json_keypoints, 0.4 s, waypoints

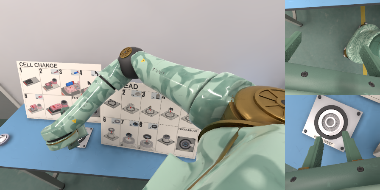R 523 -73 67, 47 -13 -87, -28 -96 0, 36. L 411 173 221, 20 -39 -90, -93 -36 -5, 110. Base. Head -48 44. Camera 126 -60 585, 48 -53 -69, -74 -67 0
{"right": {"points": [467.4, -57.5, 171.6, 531.1, -46.5, 66.7, 515.6, -100.3, 66.6]}, "left": {"points": [387.4, 219.0, 329.2, 350.4, 149.1, 218.0, 471.4, 196.1, 224.2]}, "base": [0.0, 0.0, 0.000], "head": [-0.837, 0.768]}

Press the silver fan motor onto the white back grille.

{"right": {"points": [377.1, -27.7, 208.3, 437.8, -47.9, 103.0, 399.2, -88.4, 103.4]}, "left": {"points": [387.2, 218.5, 329.4, 350.2, 148.7, 218.1, 471.3, 195.6, 224.4]}, "base": [0.0, -0.3, 0.000], "head": [-0.834, 0.768]}
